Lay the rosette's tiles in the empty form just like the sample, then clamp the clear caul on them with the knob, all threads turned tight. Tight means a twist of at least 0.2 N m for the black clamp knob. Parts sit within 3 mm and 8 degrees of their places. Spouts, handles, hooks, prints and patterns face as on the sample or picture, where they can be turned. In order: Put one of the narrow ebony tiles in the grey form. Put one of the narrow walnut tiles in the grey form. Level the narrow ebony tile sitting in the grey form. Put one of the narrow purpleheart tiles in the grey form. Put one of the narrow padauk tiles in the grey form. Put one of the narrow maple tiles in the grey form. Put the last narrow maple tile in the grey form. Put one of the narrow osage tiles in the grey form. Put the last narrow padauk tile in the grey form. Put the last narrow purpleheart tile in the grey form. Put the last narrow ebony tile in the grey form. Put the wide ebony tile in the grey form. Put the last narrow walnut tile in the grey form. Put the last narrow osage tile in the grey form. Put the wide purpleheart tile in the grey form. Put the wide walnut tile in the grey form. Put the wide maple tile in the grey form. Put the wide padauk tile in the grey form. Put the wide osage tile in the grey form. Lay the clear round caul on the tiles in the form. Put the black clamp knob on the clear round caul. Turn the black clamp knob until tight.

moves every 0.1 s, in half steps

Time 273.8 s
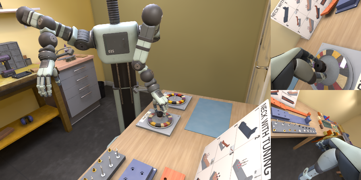C526 R412564402500600500500500400081t513490603i518589604m503590605r489590602e368494475 L522619425499600500430499571023t512485604i513436605m505463562r492466556e519506447

L503498503498398499500
L503498503500394500500
L501498503502394501500
L500500504502398501500
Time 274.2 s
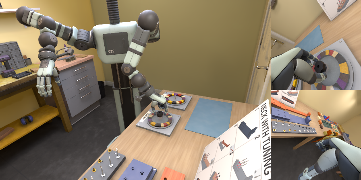C526 R412564402500600499500499400081t513490603i518589604m503590605r489590602e368494475 L522618425500600499401500512023t512485604i513436605m505463562r492466556e515511445

L500500504502402501500
L500498504502422501500
L501498503500446500500
L503500503500470500500
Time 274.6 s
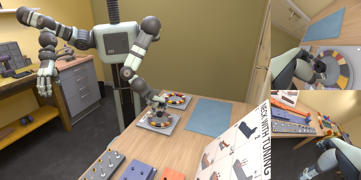C526 R412564402500600500500500400081t513490603i518589604m503590605r489590602e368494475 L522618425500600500412500453023t512485604i513436605m505463562r492466556e517517444

hold
hold
L501498503
Lt501500501i500501500
L501500503500504500500t501496501i500505500
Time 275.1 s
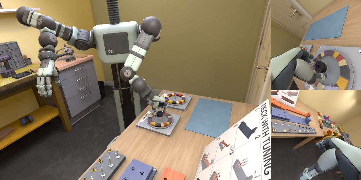C526 R412564402500600499500499400081t513490603i518589604m503590605r489590602e368494475 L522618425500600500413500452023t512486604i513436605m505463562r492466556e517518444

L501500503500510500500
L501500503499512502500t500495500i500505500
L503498503499512502500t500499500i500505500
L503498503500518500500i500505500
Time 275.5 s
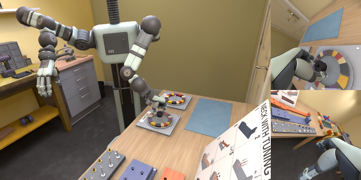C526 R412564402500600500500500400081t513490603i518589604m503590605r489590602e368494475 L522619425499600500409499459018t513483605i513441606m505463562r492466556e517517444

L503498503500524500500t500497499i500502499
L501500503500540500500t500491498i500505498m500500498r500500499
L502500501498556499500t500489498i501507498m500500497r500500497
L504498501498566499500
